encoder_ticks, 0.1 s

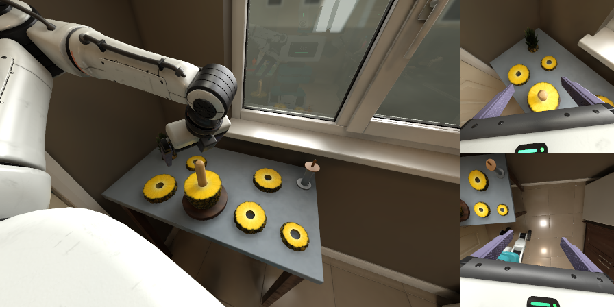R joints -22 140 47 88 -44 102 -147, 403 -281 413, 0 0 -100, 0 -100 0, 128. L joints 131 50 -119 131 91 -105 141, 377 332 234, 20 54 -82, 93 -35 0, 128. Torso joints 395. Base. Head 33 40. Camera 142 45 524, 65 41 -64, 54 -84 0
1803,3643,2581,3048,1552,3211,379,128,3543,2616,698,3541,3080,849,3649,128,395,0,0,2048,2418,2504

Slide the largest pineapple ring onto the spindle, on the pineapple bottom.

1805,3640,2581,3049,1552,3211,379,128,3542,2611,699,3539,3082,848,3652,128,395,3,0,2073,2417,2504
